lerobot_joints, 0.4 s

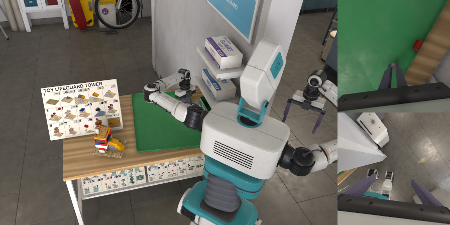R joints 107 42 -65 116 -61 115 -97, 330 -174 303, 0 0 -100, 0 -100 0, 128. L joints 63 77 -69 86 -84 87 78, 414 470 30, -6 -19 -98, 95 -32 0, 14. Torso joints 264. Base. Camera -912 -221 1246, 65 41 -64, 54 -84 2
{"right_j1.pos": 106.6, "right_j2.pos": 42.5, "right_j3.pos": -65.4, "right_j4.pos": 115.8, "right_j5.pos": -60.9, "right_j6.pos": 115.1, "right_j7.pos": -97.3, "right_grip.pos": 100, "left_j1.pos": 62.9, "left_j2.pos": 77.0, "left_j3.pos": -68.7, "left_j4.pos": 85.5, "left_j5.pos": -84.2, "left_j6.pos": 86.7, "left_j7.pos": 78.3, "left_grip.pos": 11, "t1.pos": 264.1, "forward.pos": 0.0, "left.pos": 0.0, "turn_left.pos": 0.0}

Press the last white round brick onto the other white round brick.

{"right_j1.pos": 106.6, "right_j2.pos": 42.5, "right_j3.pos": -65.3, "right_j4.pos": 115.8, "right_j5.pos": -60.9, "right_j6.pos": 115.1, "right_j7.pos": -97.3, "right_grip.pos": 100, "left_j1.pos": 64.8, "left_j2.pos": 88.6, "left_j3.pos": -65.4, "left_j4.pos": 91.4, "left_j5.pos": -79.4, "left_j6.pos": 92.2, "left_j7.pos": 75.7, "left_grip.pos": 0, "t1.pos": 264.1, "forward.pos": -0.1, "left.pos": 0.1, "turn_left.pos": 0.0}
